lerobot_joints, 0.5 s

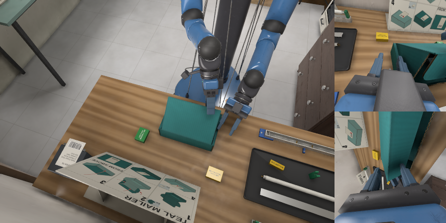R joints -29 22 96 0 -86 -82, 594 65 968, 47 26 -84, -80 -28 -53, 54. L joints -4 0 96 10 -38 -11, 623 148 886, 84 -18 -51, -20 -98 1, 40. Torso joints 698. Base. Camera 1017 101 1680, -43 -22 -88, -38 93 -5
{"right_j1.pos": -28.6, "right_j2.pos": 22.0, "right_j3.pos": 95.9, "right_j4.pos": 0.1, "right_j5.pos": -85.6, "right_j6.pos": -81.8, "right_grip.pos": 57, "left_j1.pos": -4.4, "left_j2.pos": 0.2, "left_j3.pos": 96.3, "left_j4.pos": 10.4, "left_j5.pos": -37.7, "left_j6.pos": -11.1, "left_grip.pos": 42, "t1.pos": 698.1, "forward.pos": 0.0, "left.pos": 0.0, "turn_left.pos": 0.0}

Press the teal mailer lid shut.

{"right_j1.pos": -29.7, "right_j2.pos": 16.5, "right_j3.pos": 95.3, "right_j4.pos": -0.3, "right_j5.pos": -76.0, "right_j6.pos": -89.7, "right_grip.pos": 57, "left_j1.pos": -4.5, "left_j2.pos": 0.4, "left_j3.pos": 95.3, "left_j4.pos": 9.8, "left_j5.pos": -38.2, "left_j6.pos": -11.2, "left_grip.pos": 43, "t1.pos": 697.5, "forward.pos": 0.0, "left.pos": 0.0, "turn_left.pos": 0.0}
